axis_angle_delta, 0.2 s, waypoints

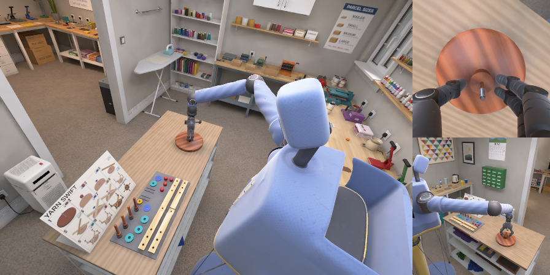R 822 -462 74, -1 2 -100, -70 71 2, 59, tips 0 -42 176, 15 39 178, -15 40 178. Base. Camera 89 475 1093, 40 -65 -65, -78 -61 13

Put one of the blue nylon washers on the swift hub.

position: 0.0 -0.1 0.5; rotation: 0.36 0.87 -0.34 0.1; gripper: 6.2; thumb: 0.0 -0.1 0.0; index: 0.0 0.1 0.0; middle: 0.0 0.1 0.0
base: 0.0 0.0 0.0
